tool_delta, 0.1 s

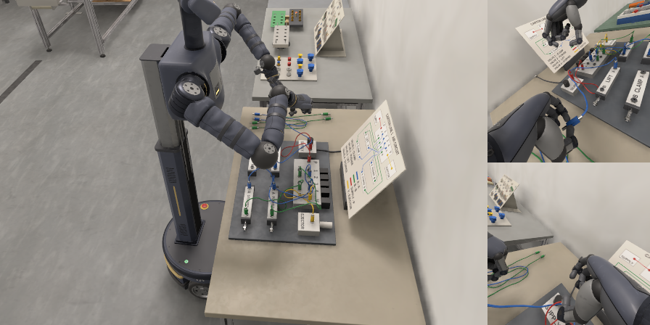R 203 1026 1486, 5 95 31, 91 -18 39, 19, tips 17 23 107, 17 70 108, 6 43 74, -10 41 66, -21 39 59. L 107 1116 1648, -20 95 -24, -79 -1 62, 2, tips 19 -34 107, 18 -57 108, 7 -45 62, -10 -43 56, -22 -42 51. Base. Camera 1250, -3 66 75, 100 4 0

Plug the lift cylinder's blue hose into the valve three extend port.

R529548502495508500497t500500500i500498500m500500500r500500500l500500500 L501487488498512504498t499497499i501505497m500500501r500501500l501500500 B500500500
